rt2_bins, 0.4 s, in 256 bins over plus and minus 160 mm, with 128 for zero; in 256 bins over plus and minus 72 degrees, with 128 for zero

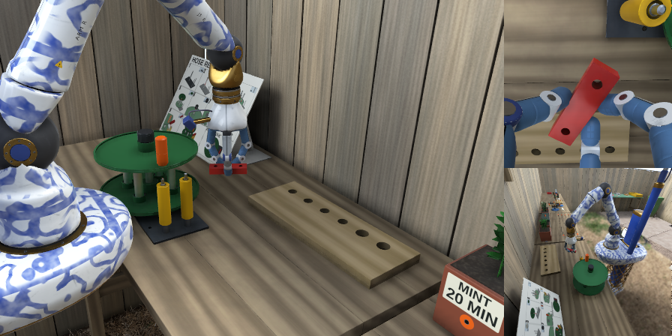R 468 30 172, 1 -3 -100, 53 85 -2, 22, tips 0 -25 147, 13 10 145, -12 10 145. Base. Camera -22 -800 613, 50 75 -42, 84 -55 2

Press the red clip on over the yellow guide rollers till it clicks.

0 84 155 139 127 129 156 242 128 128 128 128 128 128 128 128 128 128 128 128
